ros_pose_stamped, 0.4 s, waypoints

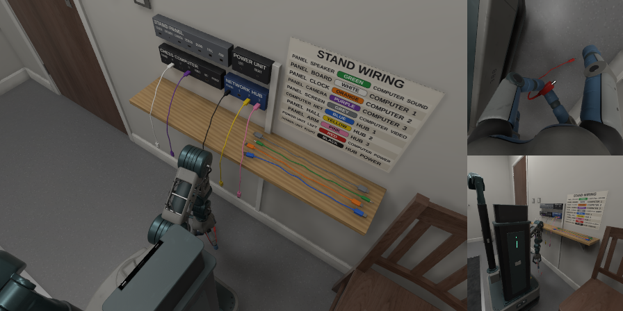R 68 -360 282, 0 0 -100, -34 -94 0, 6, tips 0 -15 153, 97 0 156, 0 10 152, -97 0 156. Base. Camera -399 66 1693, 35 -50 -80, -82 -58 0
pose: {position: {x: 0.0683, y: -0.3597, z: 0.2820}, orientation: {x: 0.985, y: -0.173, z: 0.001, w: 0.001}}
gripper: {position: 0.0057}
thumb: {thumb_x: 0.0000, thumb_y: -0.0148, thumb_z: 0.1533}
index: {index_x: 0.0971, index_y: 0.0000, index_z: 0.1563}
middle: {middle_x: 0.0000, middle_y: 0.0099, middle_z: 0.1518}
ring: {ring_x: -0.0969, ring_y: 0.0000, ring_z: 0.1558}
base: {forward: 0.0000, left: 0.0000, turn_left: 0.000}

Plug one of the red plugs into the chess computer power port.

pose: {position: {x: 0.0683, y: -0.3594, z: 0.3207}, orientation: {x: 0.985, y: -0.173, z: 0.000, w: 0.001}}
gripper: {position: 0.0000}
thumb: {thumb_x: 0.0000, thumb_y: 0.0010, thumb_z: 0.1435}
index: {index_x: 0.0970, index_y: 0.0000, index_z: 0.1563}
middle: {middle_x: 0.0000, middle_y: -0.0114, middle_z: 0.1376}
ring: {ring_x: -0.0978, ring_y: 0.0000, ring_z: 0.1559}
base: {forward: -0.0002, left: 0.0000, turn_left: 0.000}
